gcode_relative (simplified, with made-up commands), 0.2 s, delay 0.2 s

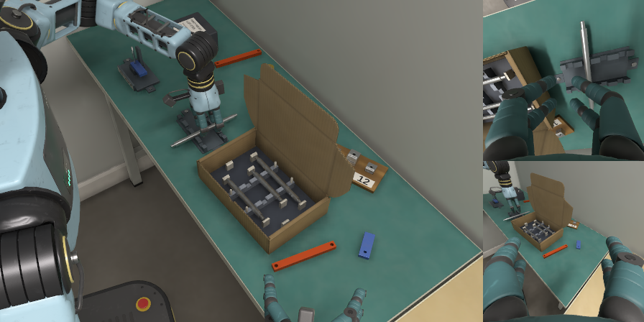R 424 -340 1086, 52 77 -37, 85 -52 9, 112, tips 19 -66 131, 19 66 131, -19 66 131, -19 -66 131. L 422 217 891, 4 -3 -100, -1 100 -3, 20, tips 18 18 132, 19 -18 131, -19 -18 131, -19 17 131. Base. Camera 232 -585 1777, 20 59 -78, 94 -33 -1

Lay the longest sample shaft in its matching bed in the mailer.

T2 G91 G1 X-1.5 Y3.1 Z-15.3 A-0.2 B0.2 C0.9 S19.6
